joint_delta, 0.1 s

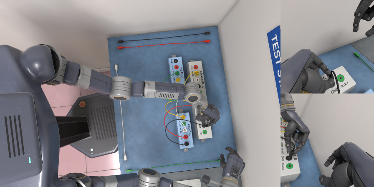R joints 18 59 9 42 44 -83 -66, 681 -265 1001, 14 28 -95, 68 67 30, 12, tips 15 28 124, 15 66 126, 6 43 74, -10 40 66, -22 40 59. L joints -23 55 11 34 26 -51 -1, 657 -132 924, -16 -55 -82, -96 29 -1, 1, tips 15 -35 124, 16 -57 126, 7 -45 63, -10 -43 56, -22 -42 51. Torso joints 645. Base. Camera 349 -27 2012, 2 11 -99, 97 -23 0

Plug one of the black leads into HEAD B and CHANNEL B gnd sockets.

R500500500501500500500501t501500500i500500499m500500500r500500500l500500500 L500499501497501504497499t502485495i503515494m500500500r500500500l500500500 B500500500
